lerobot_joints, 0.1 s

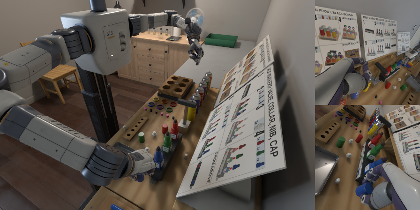R joints 91 73 -114 84 134 -57 -84, 492 -402 94, -1 1 -100, 26 97 0, 21, tips 14 28 124, 24 64 125, 6 64 126, -10 43 56, -22 41 51. L joints 90 76 -94 121 121 -33 23, 455 153 284, -26 -72 -64, -94 34 0, 0, tips 33 -78 95, 28 -110 121, 5 -40 64, -9 -38 59, -22 -37 55. Torso joints 780. Base. Camera 684 -635 601, -37 71 -60, 89 46 -1
{"right_j1.pos": 90.6, "right_j2.pos": 72.6, "right_j3.pos": -114.0, "right_j4.pos": 84.1, "right_j5.pos": 133.8, "right_j6.pos": -56.8, "right_j7.pos": -84.2, "right_grip.pos": 21, "right_thumb_x.pos": 13.5, "right_thumb_y.pos": 28.4, "right_thumb_z.pos": 124.2, "right_index_x.pos": 24.1, "right_index_y.pos": 63.9, "right_index_z.pos": 124.9, "right_middle_x.pos": 6.2, "right_middle_y.pos": 64.1, "right_middle_z.pos": 125.7, "right_ring_x.pos": -10.2, "right_ring_y.pos": 42.7, "right_ring_z.pos": 56.1, "right_little_x.pos": -21.8, "right_little_y.pos": 41.4, "right_little_z.pos": 51.0, "left_j1.pos": 90.1, "left_j2.pos": 76.0, "left_j3.pos": -94.4, "left_j4.pos": 120.9, "left_j5.pos": 121.1, "left_j6.pos": -33.2, "left_j7.pos": 23.5, "left_grip.pos": 0, "left_thumb_x.pos": 33.0, "left_thumb_y.pos": -78.1, "left_thumb_z.pos": 94.6, "left_index_x.pos": 28.4, "left_index_y.pos": -110.4, "left_index_z.pos": 121.4, "left_middle_x.pos": 5.3, "left_middle_y.pos": -40.5, "left_middle_z.pos": 64.3, "left_ring_x.pos": -9.5, "left_ring_y.pos": -37.8, "left_ring_z.pos": 58.7, "left_little_x.pos": -21.8, "left_little_y.pos": -37.2, "left_little_z.pos": 54.7, "t1.pos": 780.3, "forward.pos": 0.0, "left.pos": 0.0, "turn_left.pos": 0.0}

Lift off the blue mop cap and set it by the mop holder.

{"right_j1.pos": 87.8, "right_j2.pos": 77.1, "right_j3.pos": -116.2, "right_j4.pos": 90.1, "right_j5.pos": 129.2, "right_j6.pos": -39.2, "right_j7.pos": -68.1, "right_grip.pos": 6, "right_thumb_x.pos": 15.1, "right_thumb_y.pos": 45.4, "right_thumb_z.pos": 119.2, "right_index_x.pos": 22.6, "right_index_y.pos": 56.4, "right_index_z.pos": 122.8, "right_middle_x.pos": 5.8, "right_middle_y.pos": 54.9, "right_middle_z.pos": 121.7, "right_ring_x.pos": -10.3, "right_ring_y.pos": 42.9, "right_ring_z.pos": 56.0, "right_little_x.pos": -21.4, "right_little_y.pos": 41.4, "right_little_z.pos": 50.9, "left_j1.pos": 90.0, "left_j2.pos": 76.0, "left_j3.pos": -94.4, "left_j4.pos": 120.7, "left_j5.pos": 121.3, "left_j6.pos": -33.2, "left_j7.pos": 23.2, "left_grip.pos": 0, "left_thumb_x.pos": 33.1, "left_thumb_y.pos": -78.1, "left_thumb_z.pos": 94.6, "left_index_x.pos": 28.4, "left_index_y.pos": -110.6, "left_index_z.pos": 121.2, "left_middle_x.pos": 5.4, "left_middle_y.pos": -40.5, "left_middle_z.pos": 64.2, "left_ring_x.pos": -9.6, "left_ring_y.pos": -37.5, "left_ring_z.pos": 58.2, "left_little_x.pos": -21.9, "left_little_y.pos": -37.1, "left_little_z.pos": 54.5, "t1.pos": 780.5, "forward.pos": 0.0, "left.pos": 0.1, "turn_left.pos": 0.0}
